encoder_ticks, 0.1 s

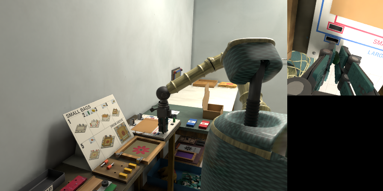R joints 148 38 28 119 -55 -60 28, 630 -242 34, -1 -1 -100, 31 -95 0, 11. Torso joints 461. Camera -181 784 595, 67 -70 -25, -72 -69 -1
3736,2477,2369,3398,1421,1366,2370,11,461

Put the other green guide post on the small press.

3728,2474,2364,3400,1414,1379,2373,0,461
